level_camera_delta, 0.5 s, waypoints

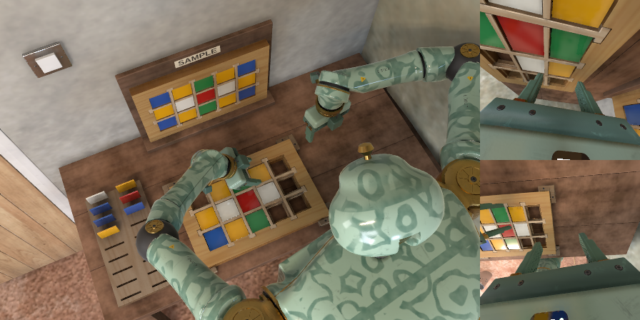R 195 1159 624, -1 100 0, 84 1 54, 72. L 7 1314 572, 55 80 25, -38 -3 93, 64. Base. Camera 1384, -2 91 42, 100 2 0

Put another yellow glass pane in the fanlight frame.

R500500500 L392443443517539542508 B500500500
